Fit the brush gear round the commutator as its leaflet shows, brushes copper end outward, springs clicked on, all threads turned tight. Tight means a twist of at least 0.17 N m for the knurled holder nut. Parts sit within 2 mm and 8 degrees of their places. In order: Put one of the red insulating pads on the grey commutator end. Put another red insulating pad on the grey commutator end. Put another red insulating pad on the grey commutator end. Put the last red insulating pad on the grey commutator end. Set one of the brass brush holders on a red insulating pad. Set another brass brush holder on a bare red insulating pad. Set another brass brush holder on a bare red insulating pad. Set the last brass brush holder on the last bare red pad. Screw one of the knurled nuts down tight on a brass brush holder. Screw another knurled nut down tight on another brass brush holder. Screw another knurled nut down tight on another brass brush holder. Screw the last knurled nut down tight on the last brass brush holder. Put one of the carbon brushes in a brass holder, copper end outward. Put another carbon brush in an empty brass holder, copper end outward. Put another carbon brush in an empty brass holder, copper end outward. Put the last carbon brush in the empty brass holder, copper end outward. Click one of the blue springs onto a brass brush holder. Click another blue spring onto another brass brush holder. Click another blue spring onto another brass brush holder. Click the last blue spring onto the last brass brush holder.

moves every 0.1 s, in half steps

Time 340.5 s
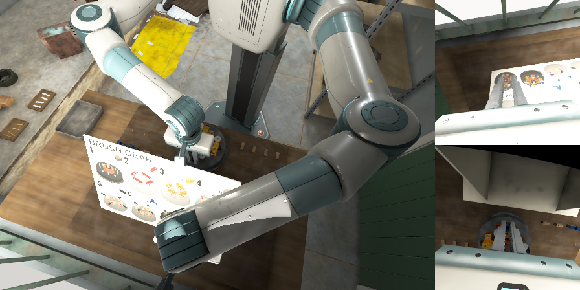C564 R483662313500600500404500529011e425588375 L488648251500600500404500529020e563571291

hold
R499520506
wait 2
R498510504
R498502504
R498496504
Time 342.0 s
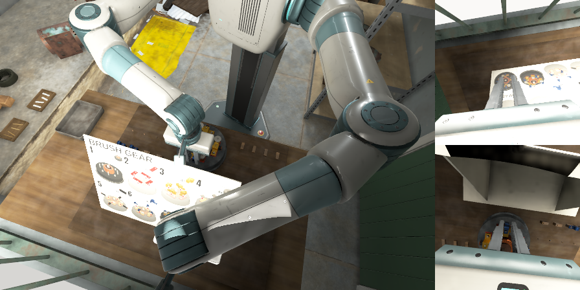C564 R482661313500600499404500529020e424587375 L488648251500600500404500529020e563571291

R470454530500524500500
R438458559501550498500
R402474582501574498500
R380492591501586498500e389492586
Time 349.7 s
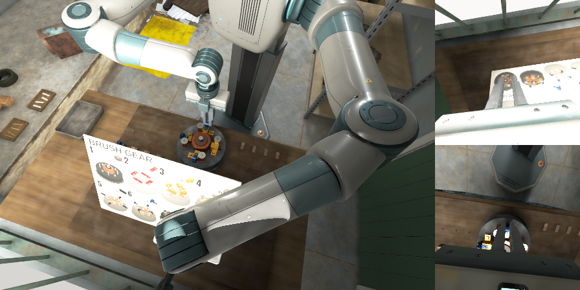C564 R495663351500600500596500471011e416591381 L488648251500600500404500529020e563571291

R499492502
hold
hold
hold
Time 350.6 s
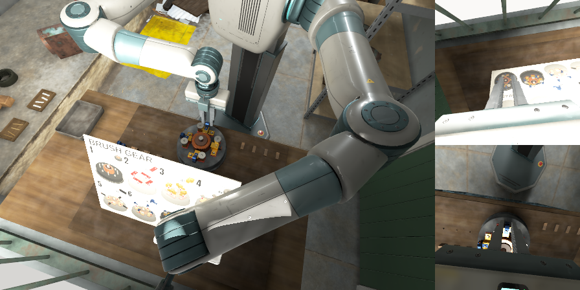C564 R494661351500600500596500471020e416590381 L488648251500600500404500529020e563571291

R501490503
R498470504
R473456500500514500500
R428458496500536500500
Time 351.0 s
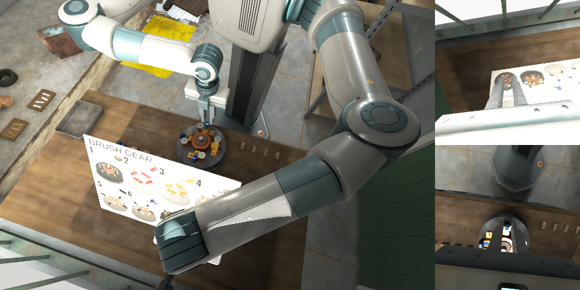C564 R494658351500600500595500469020e415588381 L488648251500600500404500529020e563571291

R384472492500560500500
R351488490500576500500
R340504491500584500500e404498596
R337516492500586500500
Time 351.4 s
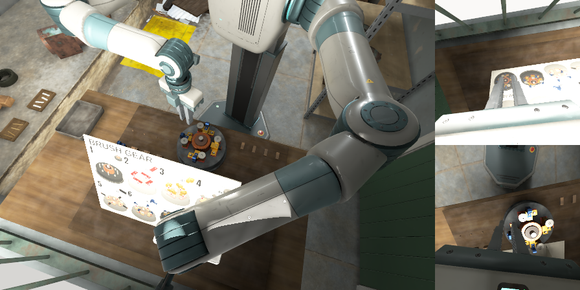C564 R472655349501600500576500435020e400586394 L488648251500600500404500529020e563571291

R338526490499586502500
R339534488499586502500
R341542483499584502500
R341544478500584500500
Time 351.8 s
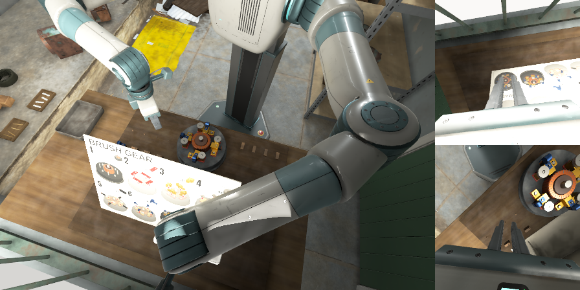C564 R445660346501600500536500407020e388589410 L488648251500600500404500529020e563571291

R347542472500580500500
R354538467499576502500
R371532464499566502500
R391524467499556502500
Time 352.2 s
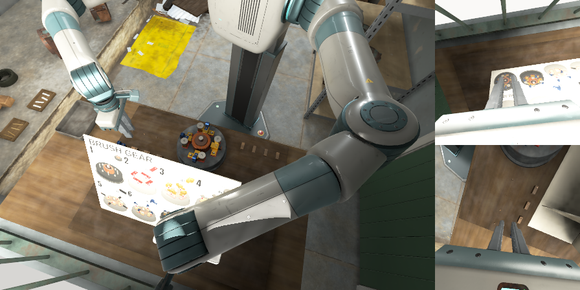C564 R420667340501600500492500400020e384593418 L488648251500600500404500529020e563571291

R416516472499542502500
R441510480498530504500
R464506487498518504500
R483502494499510502500
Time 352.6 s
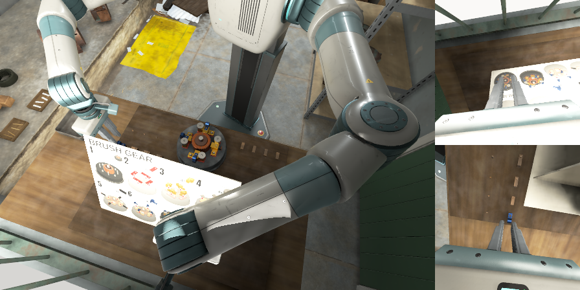C564 R408670336500600500471500404020e384595418 L488648251500600500404500529020e563571291

hold
hold
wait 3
R502498501
R504498502
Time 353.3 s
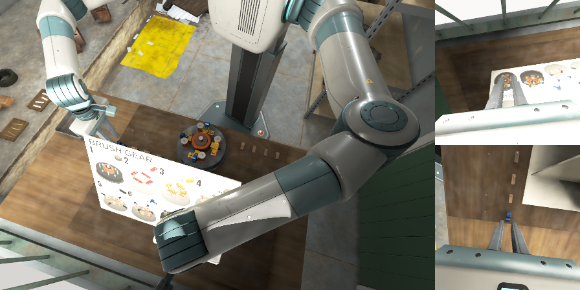C564 R407670336500600500469500405020e384595418 L488648251500600500404500529020e563571291

hold
hold
R502498501
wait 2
R501516503500498500504
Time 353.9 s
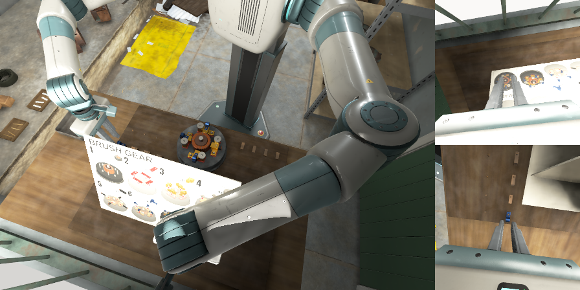C564 R408670336500600500469500405020e384595418 L488648251500600500404500529020e563571291

R501532503
R501540503
R500534500
R499520502
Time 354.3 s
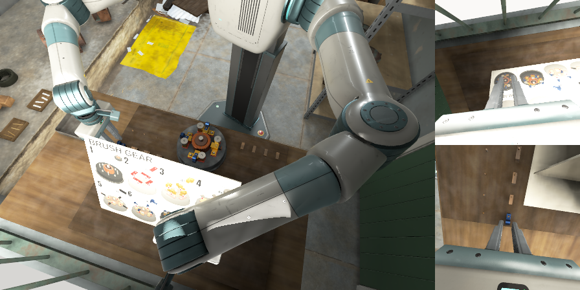C564 R408676336500600500470500405024e385598417 L488648251500600500404500529020e563571291

hold
hold
hold
hold
R502498501500500500476
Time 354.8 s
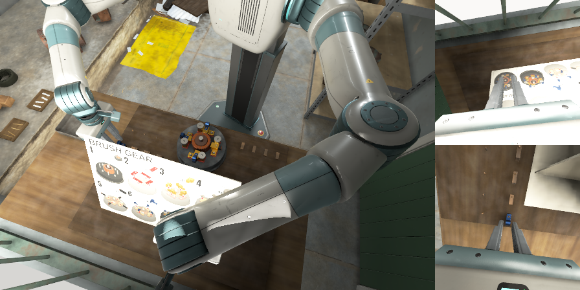C564 R408677336500600500470500405024e385598417 L488648251500600500404500529020e563571291

hold
hold
hold
R501488503
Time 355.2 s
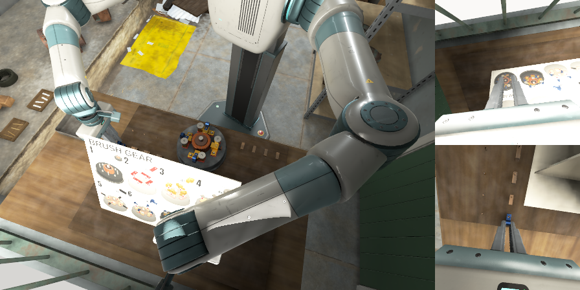C564 R408677336500600500470500405011e385598417 L488648251500600500404500529020e563571291

R501470503
R509450509497492501500
R525436521500476500500
R554434535500446500500
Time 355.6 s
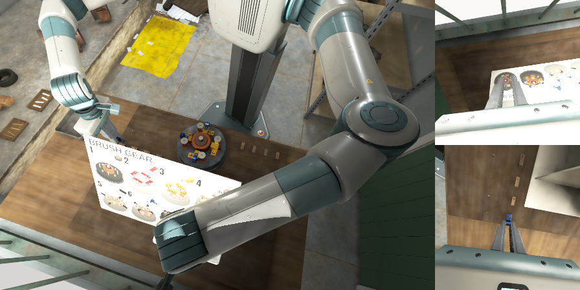C564 R410669337500600499478499403011e384595418 L488648251500600500404500529020e563571291

R587440545500414500500
R614446544500390500500
R629446532500378500500
R639448516503372499500
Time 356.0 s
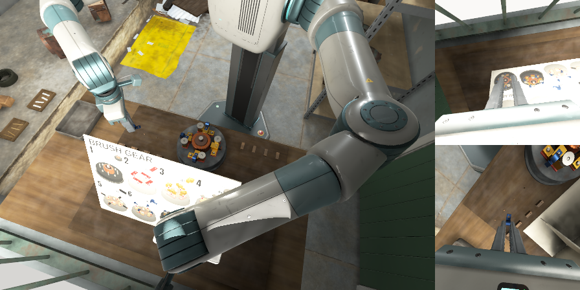C564 R428660344500600499538499408011e384590418 L488648251500600500404500529020e563571291

R642448500503370499500e545470422
R645450486502370501500e555468409 Le491504500
R646454475500372500500e564468404
R646458469500372500500
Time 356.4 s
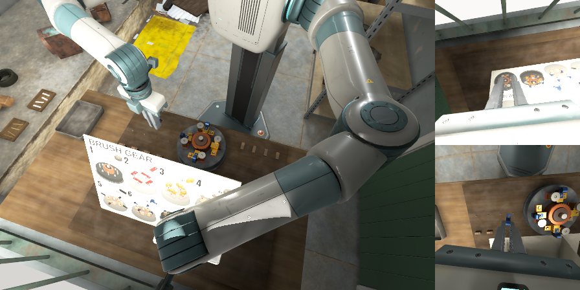C564 R452652341499600500591500459011e392585404 L488648251500600500404500529020e563571291

R646464464500372500500
R646468460500372500500
R649478459500372500500
R649486459500372500500
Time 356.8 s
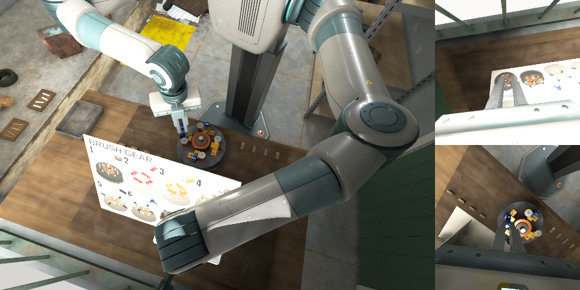C564 R477648334499600500595501532011e407581387 L488648251500600500404500529020e563571291

R648494461500370500500
R642504464498374499500
R633512469499382497500
R609526477499404497500
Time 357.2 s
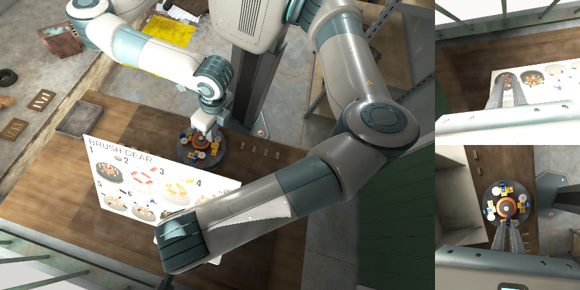C564 R500649327500600500551500586011e427582374 L488648251500600500404500529020e563572291

R574544485498434499500
R541552493498462499500
R516548499
R504532502
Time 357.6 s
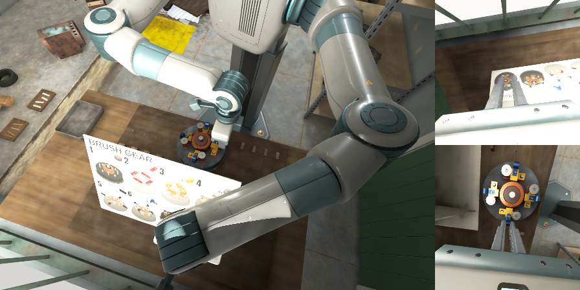C564 R508657326500600500530500595011e435587370 L488648251500600500404500529020e563571291

hold
R501504503
hold
hold
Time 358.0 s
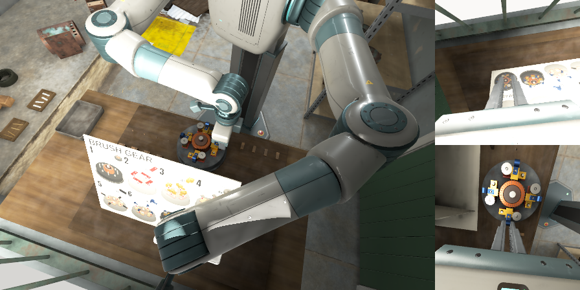C564 R508658326500600499529501596011e435588370 L488648251500600500404500529020e563571291

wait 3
R498498504
R496498503
hold
R498498504
hold
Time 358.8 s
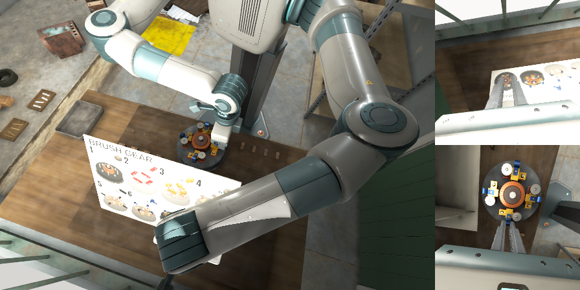C564 R508658326500600499530501596011e435588370 L488648251500600500404500529020e563572291

hold
R501500503
R501504503
R501510503
R500512504
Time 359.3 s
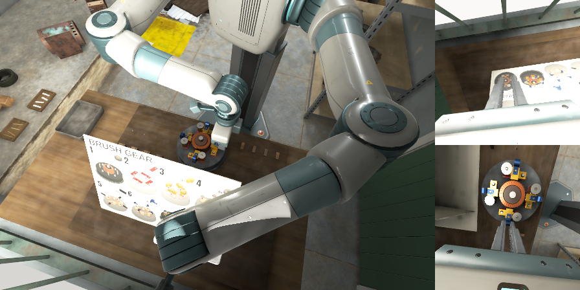C564 R508660326500600499530501596011e435589370 L488648251500600500404500529020e563572291

R500512504
R500512504
R498514504
R496516503
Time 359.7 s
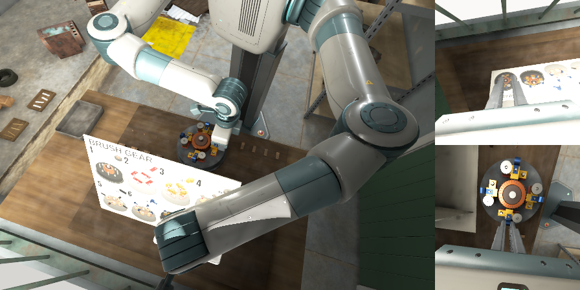C564 R508662326500600499530501596011e435590370 L488648251500600500404500529020e563571291

R496518503
R496518503
R496520503
R496520503
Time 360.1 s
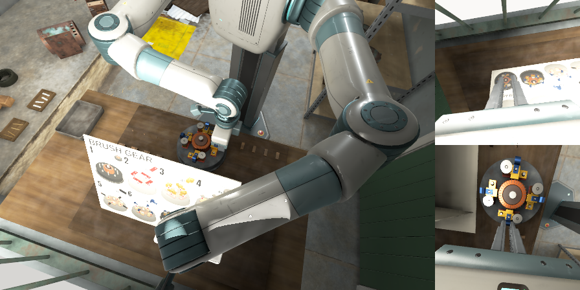C564 R508663326500600499530501596011e435591370 L488648251500600500404500529020e563572291

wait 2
R499510502
R501502503
R501496503
R501492503
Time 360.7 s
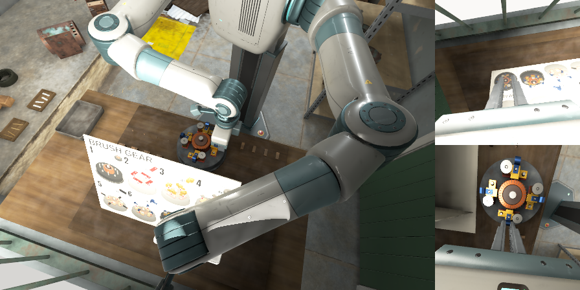C564 R508663326500600499530501596011e435591370 L488648251500600500404500529020e563572291

hold
hold
R501492503499500502510
R501492503499500502509
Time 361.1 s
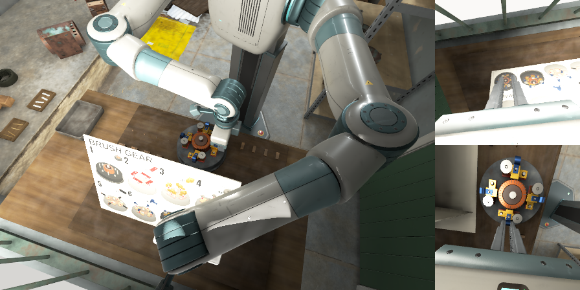C564 R508662326501600499530501595021e435591370 L488648251500600500404500529020e563571291

hold
hold
R498496504
R498478504
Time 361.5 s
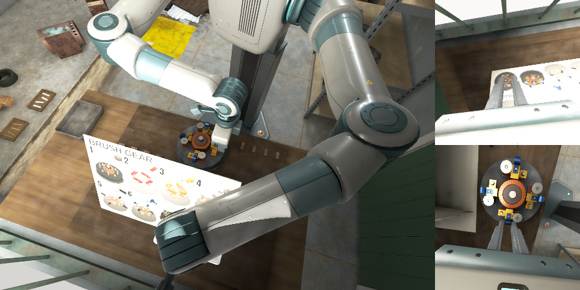C564 R508662326500600499530501595020e435590370 L488648251500600500404500529020e563571291

R495454506
R476422517
R453398533
R431382546
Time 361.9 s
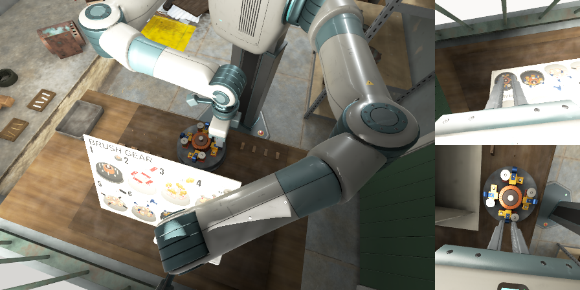C564 R506654327500600499530501596020e431584371 L488648251500600500404500529020e563571291

R417374555
R417376557
R423382554
R434400548
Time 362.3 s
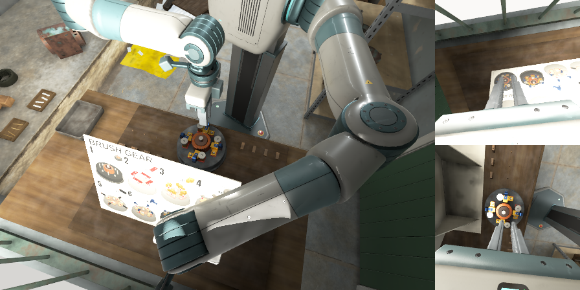C564 R491631336500600498530502595020e418571380 L488648251500600500404500529020e563572291

R445416540
R458438531
R470456521
R482474514503500499500
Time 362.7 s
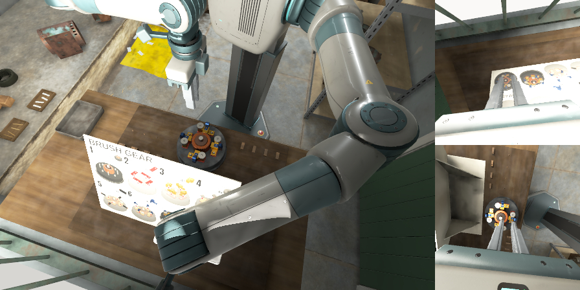C564 R484620341500600498530501595020e412565386 L488648251500600500404500529020e563572291

hold
R497496505
hold
hold
